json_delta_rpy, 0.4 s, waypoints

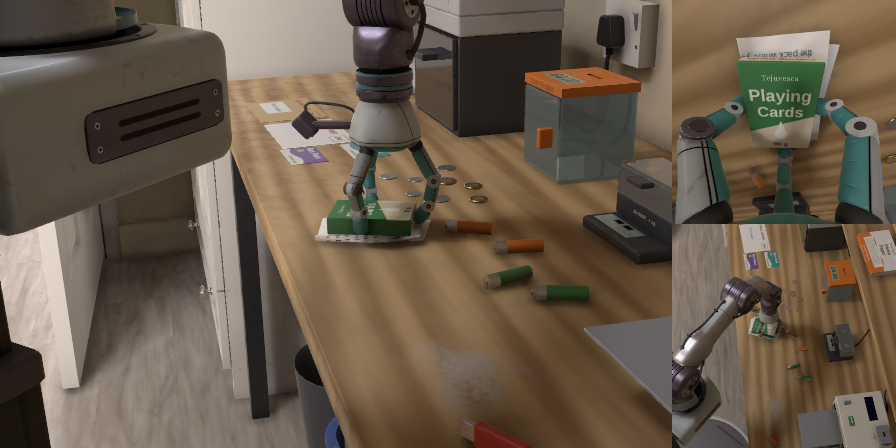R 508 23 24, -1 0 -100, 99 -11 -1, 63, tips 0 -44 123, 32 19 123, -30 17 123. Camera -310 -464 352, 78 53 -34, 55 -84 -4

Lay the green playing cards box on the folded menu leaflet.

{"arm": {"position": {"x": -0.4, "y": -2.4, "z": -7.7}, "rotation": {"roll": -0.1, "pitch": -0.3, "yaw": -4.9}, "grip": 0.41, "thumb": {"thumb_x": 0.0, "thumb_y": 12.9, "thumb_z": -1.3}, "index": {"index_x": -15.0, "index_y": -12.0, "index_z": -3.9}, "middle": {"middle_x": 11.1, "middle_y": -11.0, "middle_z": -3.1}}}
